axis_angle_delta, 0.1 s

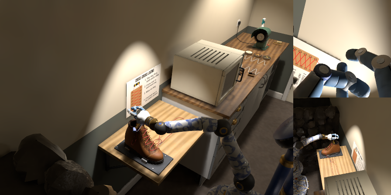R 783 29 1107, 95 -30 -9, 8 -3 100, 24, tips 0 29 102, 13 8 147, -13 8 147. Base. Camera 121 1125 2038, 38 -75 -54, -87 -48 5

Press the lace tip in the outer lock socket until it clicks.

position: 0.0 0.0 0.0; gripper: 2.3; index: 0.1 0.1 0.0; middle: 0.0 0.1 0.0
base: 0.0 0.0 0.0
